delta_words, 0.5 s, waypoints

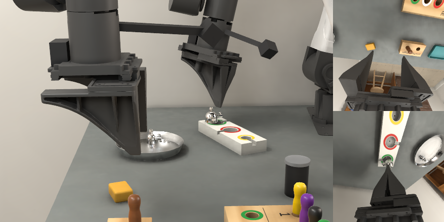R 94 247 948, -22 97 -7, -65 -20 -73, 0. L -36 193 594, 2 100 2, -5 2 -100, 75. Camera 308, 0 27 96, 100 1 0

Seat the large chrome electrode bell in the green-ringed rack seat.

R left 1 down 2 tipright 1 open 18 L right 0 tipaway 0
